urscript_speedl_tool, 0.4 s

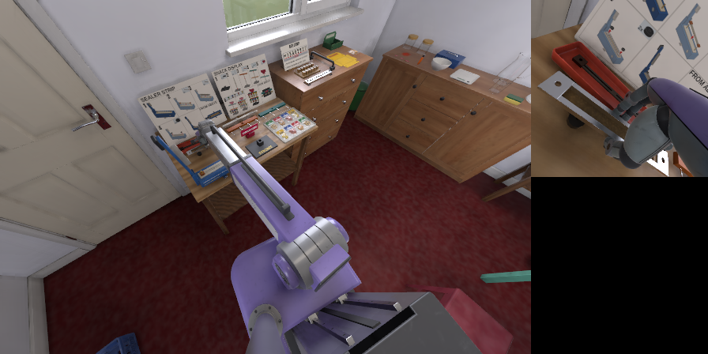R -363 781 739, 0 100 0, -64 0 77, 31, tips 15 26 121, 24 71 123, 7 71 123, -8 28 68, -17 30 58. Base. Camera 831, 0 84 55, 100 0 0

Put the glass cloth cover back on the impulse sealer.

speedl(in_tool([-0.001, 0.002, -0.002, 0.00, 0.00, 0.00]), a=5)
rq_move(212)
set_thumb([0.000, -0.020, 0.008])
set_index([0.001, 0.011, 0.001])
set_middle([-0.002, 0.011, 0.002])
set_ring([0.000, 0.001, -0.004])
set_little([0.000, 0.000, 0.000])
set_base([0.000, 0.000, 0.000])
